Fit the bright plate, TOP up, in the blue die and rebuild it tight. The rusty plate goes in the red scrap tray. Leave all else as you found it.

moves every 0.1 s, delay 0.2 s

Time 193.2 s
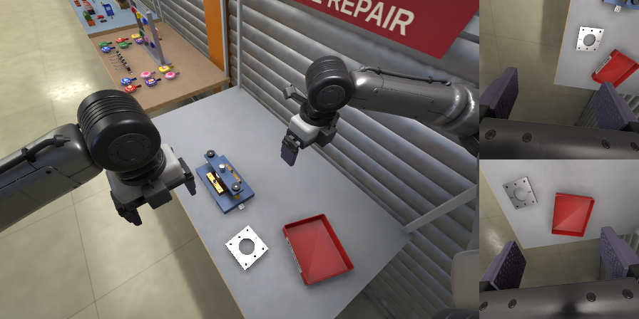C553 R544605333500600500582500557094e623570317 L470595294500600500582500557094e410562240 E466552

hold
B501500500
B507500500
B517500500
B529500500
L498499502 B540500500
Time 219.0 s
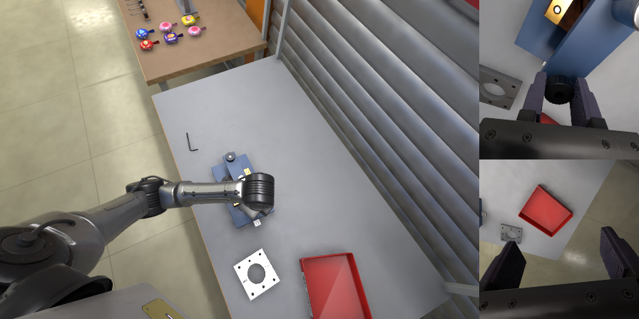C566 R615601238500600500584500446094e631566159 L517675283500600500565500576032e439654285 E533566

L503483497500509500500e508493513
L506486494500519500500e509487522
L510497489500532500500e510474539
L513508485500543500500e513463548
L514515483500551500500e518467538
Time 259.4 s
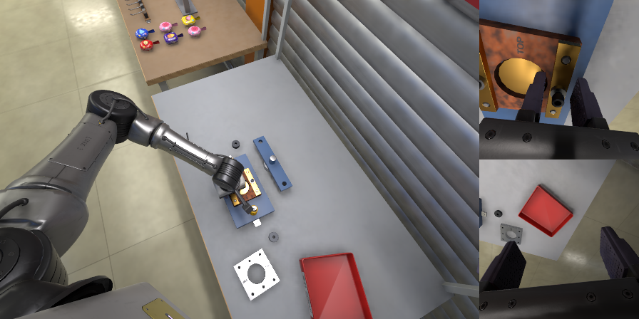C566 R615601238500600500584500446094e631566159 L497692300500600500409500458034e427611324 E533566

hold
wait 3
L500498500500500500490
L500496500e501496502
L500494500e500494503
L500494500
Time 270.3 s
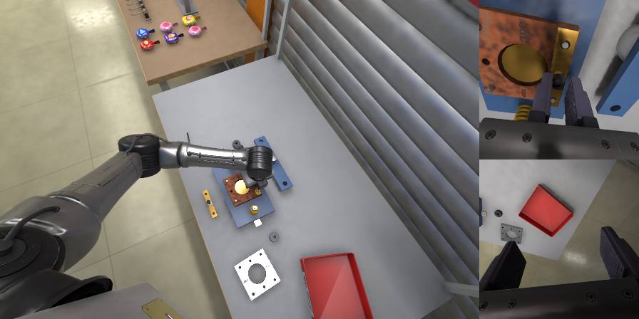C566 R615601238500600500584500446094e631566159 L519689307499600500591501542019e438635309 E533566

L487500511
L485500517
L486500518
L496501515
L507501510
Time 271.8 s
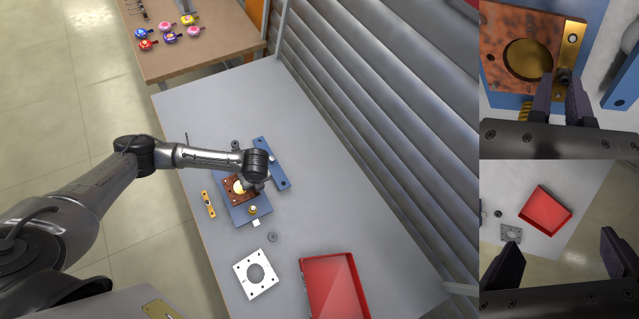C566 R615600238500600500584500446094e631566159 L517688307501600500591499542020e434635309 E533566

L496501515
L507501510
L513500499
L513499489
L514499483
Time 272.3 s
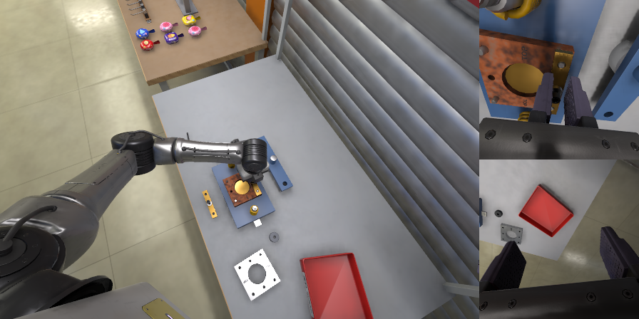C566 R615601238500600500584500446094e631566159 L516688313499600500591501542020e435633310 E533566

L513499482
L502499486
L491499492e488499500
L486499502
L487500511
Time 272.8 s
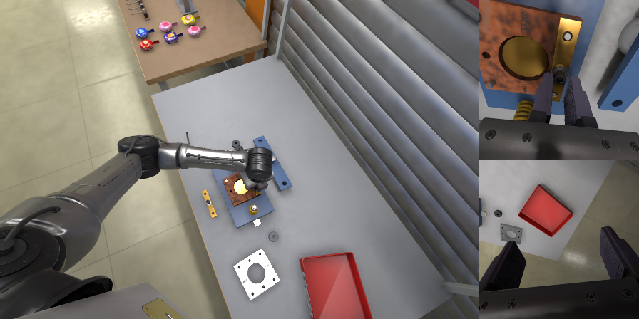C566 R615600238500600500584500446094e631566159 L518688306500600500591500542018e437635309 E533566

L486501515
L488501516
L498501513
L508501508
L514500498
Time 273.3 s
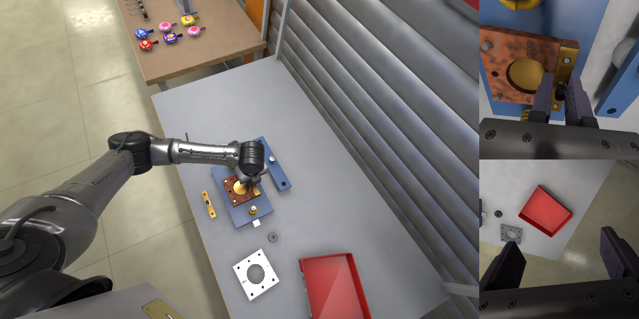C566 R615600238500600500584500446094e631566159 L514687312501600500591499542019e432633310 E533566

L513499489
L513499484
L512499484
L502498487
L491498492
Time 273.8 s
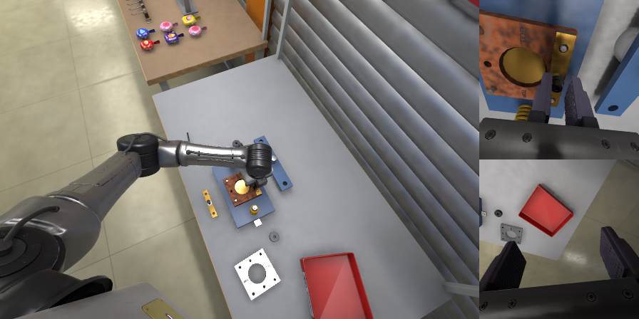C566 R615601238500600500584500446094e631566159 L518688308499600499591501542019e438634310 E533566

L488499503
L492501512e493494505
L497501511
L500500507
L502500502
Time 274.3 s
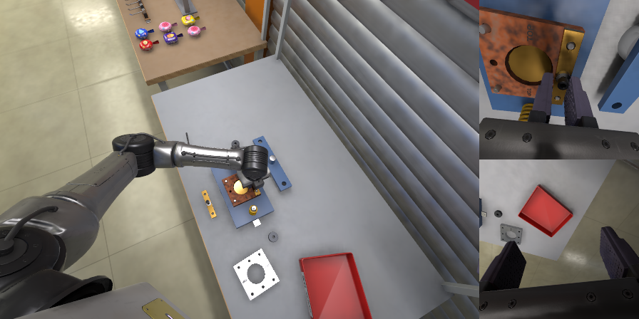C566 R615600238500600500584500446094e631566159 L516687308500600500591500542018e434634309 E533566

hold
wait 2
L500500501500500500516
hold
L500500500
L500501500
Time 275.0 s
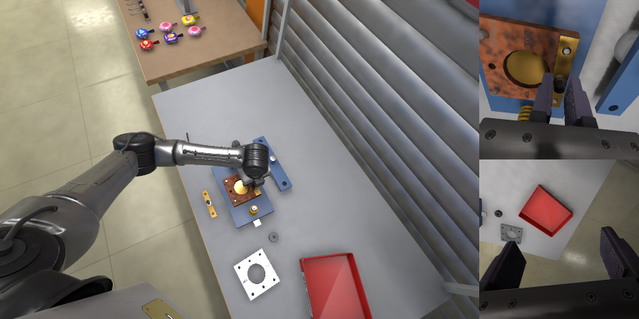C566 R615601238500600500584500446094e631566159 L516687310500600500591500542018e435634310 E533566

L500505500
L500510500
L500511499
L500510499500500500480
L500506500
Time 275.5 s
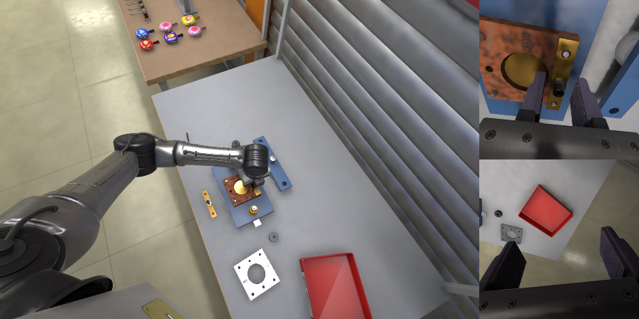C566 R615601238500600500584500446094e631566159 L517689310500600500591500542034e435634309 E533566

hold
hold
hold
hold
hold
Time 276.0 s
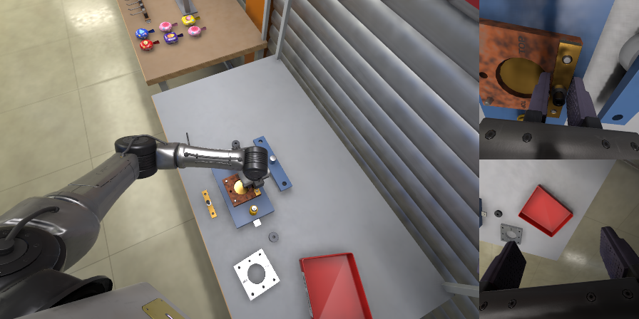C566 R615601238500600500584500446094e631566159 L517692310500600500591500542020e436635309 E533566

hold
L500498500500500500490
L500496500
L500494500
L500493500
L500494500
L500496500
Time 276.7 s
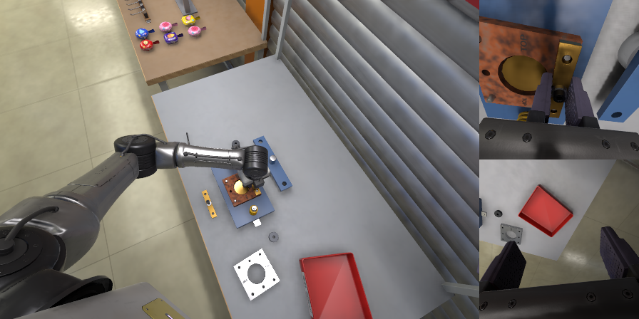C566 R615601238500600500584500446094e631566159 L517691309500600500591500542020e435635309 E533566

hold
hold
L500499500
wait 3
R494504504500501500460 L500492500
R486510509500502500460 L500484501
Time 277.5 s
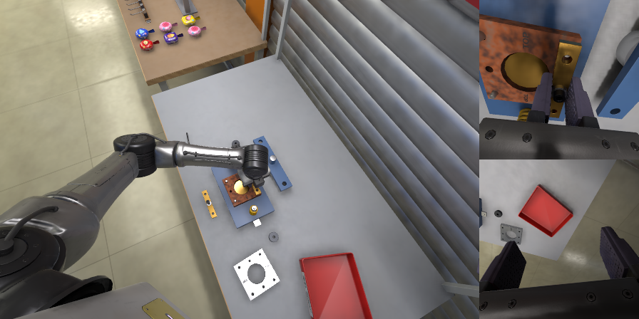C566 R615601238500600500584500446094e631566159 L516689309500600500591500542020e435634309 E533566

R475517516500504500460 L500475506
R466523521500505500460 L499471513
R458529526500506500460 L497475526e497483513
R454532529500507500460 L495483540e497482514
R452533531501507500460 L494488552e498482513
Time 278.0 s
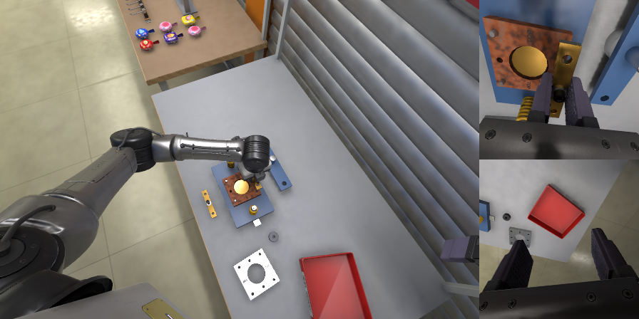C566 R603609245500600500581500441070e632567167 L516679313500600500591500542020e435632312 E533566

R452534530501507500460 L494490558e500483512
R452533530500507501500 L494490560e503483512
R452533530500507501500 L494490560e506484511
R453532531500507500500 L494490560e510483511
R453533530501507500500 L494490559
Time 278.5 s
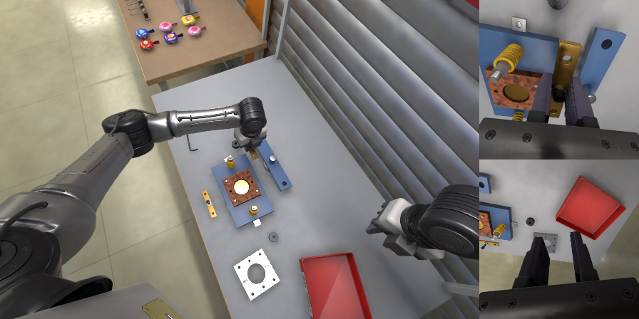C566 R578626261500600500573500431025e631573195 L513673341500600500591500542020e434622319 E533566

R453533530501508500500e474523554 L495491554
R452533529500508500500e471521552 L495492547
R452533530500507500500 L496494535
R453533530501507500500 L498496522
R453533530501507501500 L500498510
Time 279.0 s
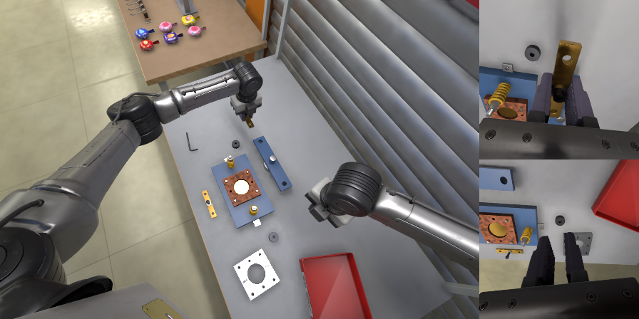C566 R553643276501600499562499422016e619584225 L510669368500600499591500542020e441614323 E533566

R453533530500507501500 L500500503
R453533530500507500500e454524535
R453533530501507500500e452522531
R453533530501507500500e450523527
R455532529501507500500e449523523
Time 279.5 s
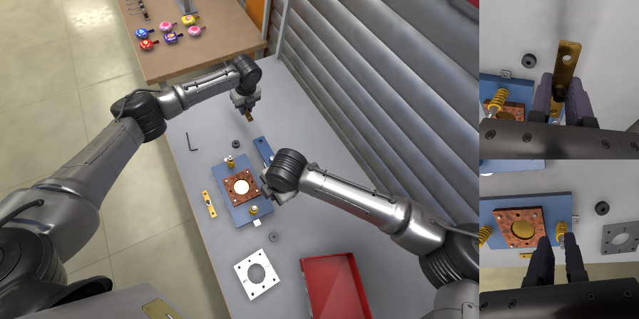C566 R528661292500600499552499415016e597598245 L509668373500600500591500542020e444613324 E533566

R460529525500506500500e453519518
R469525520500505500500
R483522513
R495519506501501500500
R500511502
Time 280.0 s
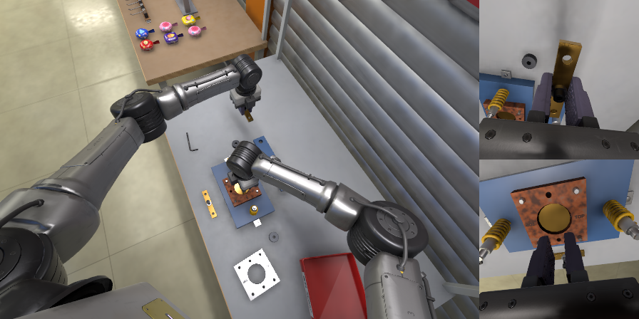C566 R507676304500600499542499409016e572609256 L509668372500600500591500542020e444612324 E533566

R502504501
hold
R501500500 L500499500
hold
hold
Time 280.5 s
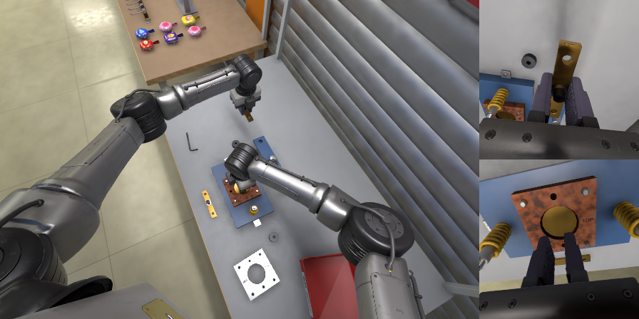C566 R507680305500600500542500409016e568612256 L509668372500600500591500542020e444612324 E533566

hold
R500508500
R501518500
R500526500
R500528500
R500523500
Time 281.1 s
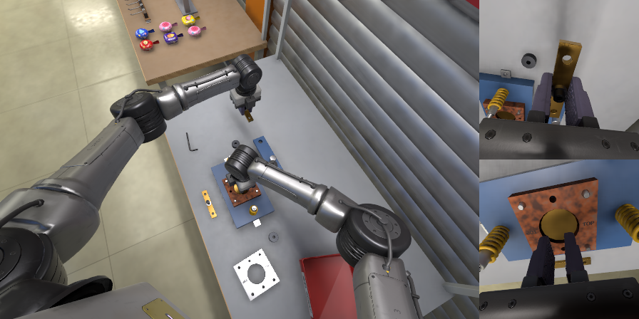C566 R507683305500600500542500409016e568614256 L510668372500600500591500542020e444613324 E533566

R500515500500500500523
R500507500e497500500
hold
hold
hold
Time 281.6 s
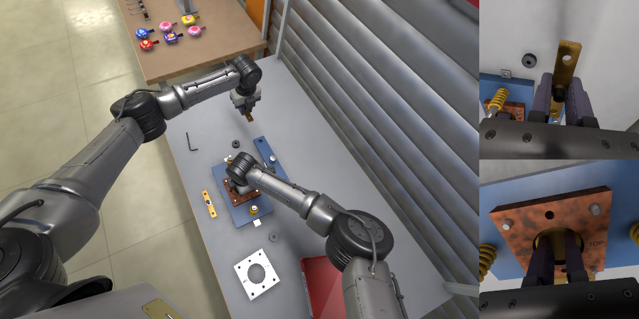C566 R507694305500600500542500409016e564619254 L509668372500600500591500542020e444613324 E533566

hold
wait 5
R500492500
R500482500
R500464500
R501450500
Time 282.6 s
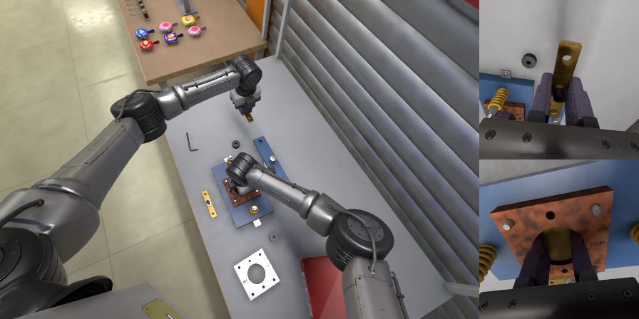C566 R507694305500600500542500409028e564618254 L509668372500600500591500542020e444613324 E533566

R504444497e521470507
R508447493500501500500e524471504
R514456486500502500500e529476498
R521469478500503500500
R530485468500503500500
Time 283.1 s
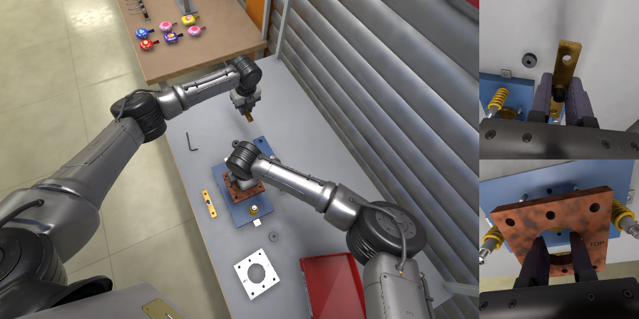C566 R508675304500600500542500409028e573608257 L509668372500600500591500542020e444613324 E533566

R536496460500504500500
R540503456500505500500
R541506454500505500500e545501462
R541507454500505500500e543499459
R542507454500505500500e541498456
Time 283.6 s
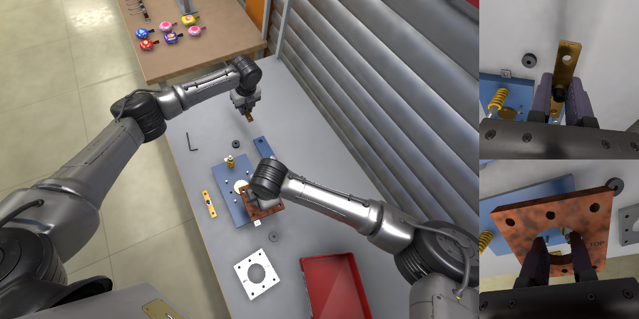C566 R524667286500600500535500406028e593606245 L509668372500600500591500542020e444613324 E533566

R542507453500506500500e539497452
R542507452499506500500
R541507453499505500500
R542507454500505500500
R542507454500505500500e526490440
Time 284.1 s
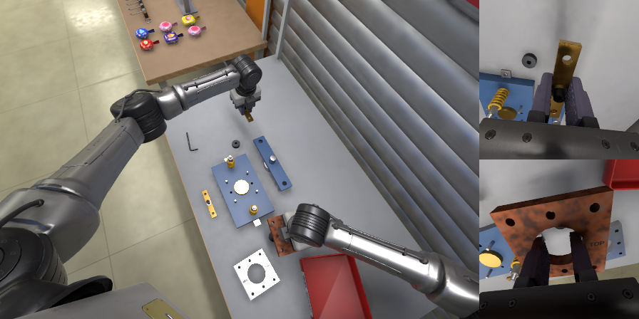C566 R546672261500600500526500403028e614605221 L509668372500600500591500542020e444613324 E533566

R542507453499505500500e522486439
R541507454499505500500e518485438
R540507455500505500500e513484437
R535506460500505499500e508485446
R527505469500504499500
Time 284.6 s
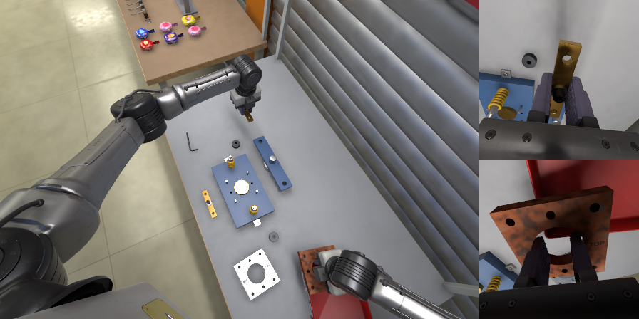C566 R565677239500600500518500402028e627601189 L509668372500600500591500542020e444613324 E533566

R517507482
R509508492
R503504498
hold
hold
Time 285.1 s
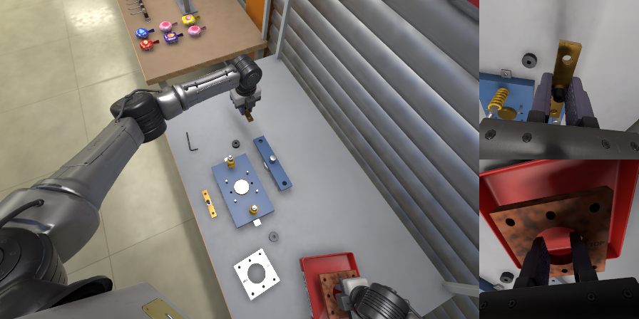C566 R580683223500600500512500401028e629597171 L509668372500600500591500542020e444612324 E533566

hold
hold
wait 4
R501504501
R500513501
R500523501
